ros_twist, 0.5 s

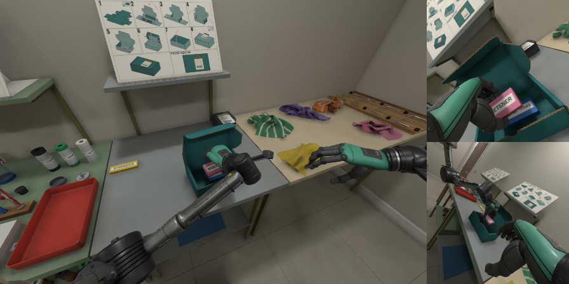R 429 -309 186, 16 46 -88, 26 83 48, 70, tips 15 4 124, 21 89 125, 4 89 125, -13 90 122, -27 92 108. L 513 12 113, 29 17 -94, -81 -48 -34, 45, tips 15 -14 124, 21 -74 125, 4 -74 125, -12 -74 122, -28 -91 109. Base. Head 4 38. Camera 101 6 560, 77 6 -64, 7 -100 0

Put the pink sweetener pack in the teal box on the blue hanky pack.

right_twist: {linear: {x: 0.000, y: 0.000, z: 0.000}, angular: {x: 0.00, y: 0.00, z: 0.00}}
right_gripper: {position: 0.070}
right_thumb: {thumb_x: 0.000, thumb_y: 0.000, thumb_z: 0.000}
right_index: {index_x: 0.000, index_y: 0.000, index_z: 0.000}
right_middle: {middle_x: 0.000, middle_y: 0.000, middle_z: 0.000}
right_ring: {ring_x: 0.000, ring_y: 0.000, ring_z: 0.000}
right_little: {little_x: 0.000, little_y: 0.000, little_z: 0.000}
left_twist: {linear: {x: 0.028, y: 0.015, z: -0.034}, angular: {x: -0.10, y: 0.19, z: 0.02}}
left_gripper: {position: 0.031}
left_thumb: {thumb_x: 0.000, thumb_y: 0.000, thumb_z: 0.000}
left_index: {index_x: 0.000, index_y: 0.000, index_z: 0.000}
left_middle: {middle_x: 0.000, middle_y: 0.000, middle_z: 0.000}
left_ring: {ring_x: 0.000, ring_y: 0.000, ring_z: 0.000}
left_little: {little_x: 0.000, little_y: 0.000, little_z: 0.000}
cmd_vel: {linear: {x: 0.000, y: 0.000}, angular: {z: 0.000}}
head: {pan: 0.00, tilt: 0.00}
